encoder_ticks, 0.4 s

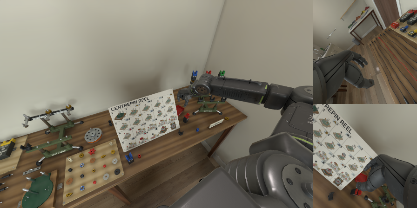R joints 104 89 -115 111 68 -46 31, 479 -421 1088, 0 0 -100, 100 1 0, 24, tips 12 14 104, 12 65 105, 5 36 62, -9 34 55, -18 33 50. L joints 109 70 -128 61 67 -73 91, 469 684 1110, -1 0 -100, 8 -100 0, 44, tips 12 -11 105, 20 -67 105, 6 -68 105, -8 -34 55, -18 -33 50. Torso joints 868. Base. Head -30 43. Camera 125 -43 1544, 63 -37 -68, -51 -86 0
3227,3059,737,3310,2820,1528,2397,24,12,14,104,12,65,105,5,36,62,-9,34,55,-18,33,50,3286,2849,591,2738,2813,1213,3086,44,12,-11,105,20,-67,105,6,-68,105,-8,-34,55,-18,-33,50,868,0,0,2048,1702,2538

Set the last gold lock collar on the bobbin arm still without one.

3227,3059,737,3312,2818,1527,2400,24,13,14,104,12,65,105,5,36,63,-9,34,55,-18,33,50,3285,2848,591,2735,2815,1215,3085,44,12,-11,105,20,-67,105,6,-68,105,-8,-34,55,-18,-33,50,868,-6,-99,2020,1703,2538
